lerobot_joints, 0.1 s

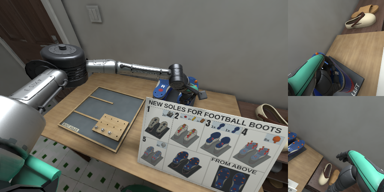R joints -2 128 37 88 117 -77 21, 480 -334 552, 0 0 -100, 100 0 0, 96, tips 15 -12 123, 21 106 124, 4 106 125, -13 107 122, -28 104 102. L joints 95 27 -102 94 62 -48 44, 539 -29 134, 0 0 -100, -81 59 1, 4, tips 16 -33 106, 18 -61 106, 7 -45 63, -10 -43 56, -22 -42 51. Torso joints 259. Base. Head 20 39. Camera 127 30 555, 66 27 -70, 34 -94 -4
{"right_j1.pos": -1.8, "right_j2.pos": 128.1, "right_j3.pos": 36.7, "right_j4.pos": 88.3, "right_j5.pos": 117.2, "right_j6.pos": -77.3, "right_j7.pos": 20.6, "right_grip.pos": 100, "right_thumb_x.pos": 14.9, "right_thumb_y.pos": -12.0, "right_thumb_z.pos": 123.1, "right_index_x.pos": 21.1, "right_index_y.pos": 105.6, "right_index_z.pos": 124.2, "right_middle_x.pos": 4.0, "right_middle_y.pos": 106.3, "right_middle_z.pos": 125.3, "right_ring_x.pos": -12.5, "right_ring_y.pos": 106.7, "right_ring_z.pos": 121.6, "right_little_x.pos": -28.1, "right_little_y.pos": 104.4, "right_little_z.pos": 102.2, "left_j1.pos": 94.6, "left_j2.pos": 26.8, "left_j3.pos": -102.4, "left_j4.pos": 93.9, "left_j5.pos": 62.5, "left_j6.pos": -47.5, "left_j7.pos": 43.8, "left_grip.pos": 5, "left_thumb_x.pos": 16.3, "left_thumb_y.pos": -33.4, "left_thumb_z.pos": 105.9, "left_index_x.pos": 18.2, "left_index_y.pos": -61.1, "left_index_z.pos": 106.1, "left_middle_x.pos": 6.5, "left_middle_y.pos": -44.7, "left_middle_z.pos": 62.6, "left_ring_x.pos": -9.8, "left_ring_y.pos": -42.9, "left_ring_z.pos": 55.9, "left_little_x.pos": -21.9, "left_little_y.pos": -42.1, "left_little_z.pos": 51.3, "t1.pos": 259.0, "forward.pos": 0.0, "left.pos": 0.0, "turn_left.pos": 0.0, "pan.pos": 20.0, "tilt.pos": 39.0}

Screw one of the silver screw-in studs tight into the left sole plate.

{"right_j1.pos": -1.9, "right_j2.pos": 128.3, "right_j3.pos": 36.8, "right_j4.pos": 88.0, "right_j5.pos": 117.3, "right_j6.pos": -77.4, "right_j7.pos": 20.5, "right_grip.pos": 100, "right_thumb_x.pos": 14.9, "right_thumb_y.pos": -12.0, "right_thumb_z.pos": 123.1, "right_index_x.pos": 21.1, "right_index_y.pos": 105.6, "right_index_z.pos": 124.3, "right_middle_x.pos": 3.9, "right_middle_y.pos": 106.3, "right_middle_z.pos": 125.3, "right_ring_x.pos": -12.6, "right_ring_y.pos": 106.7, "right_ring_z.pos": 121.6, "right_little_x.pos": -28.2, "right_little_y.pos": 104.3, "right_little_z.pos": 102.2, "left_j1.pos": 93.5, "left_j2.pos": 27.9, "left_j3.pos": -100.9, "left_j4.pos": 88.4, "left_j5.pos": 83.2, "left_j6.pos": -40.8, "left_j7.pos": 7.6, "left_grip.pos": 0, "left_thumb_x.pos": 18.7, "left_thumb_y.pos": -44.0, "left_thumb_z.pos": 101.5, "left_index_x.pos": 19.3, "left_index_y.pos": -53.5, "left_index_z.pos": 103.1, "left_middle_x.pos": 6.6, "left_middle_y.pos": -44.5, "left_middle_z.pos": 63.2, "left_ring_x.pos": -10.0, "left_ring_y.pos": -42.5, "left_ring_z.pos": 55.7, "left_little_x.pos": -21.5, "left_little_y.pos": -42.1, "left_little_z.pos": 51.3, "t1.pos": 257.8, "forward.pos": 0.0, "left.pos": -0.1, "turn_left.pos": 0.0, "pan.pos": 20.0, "tilt.pos": 39.0}
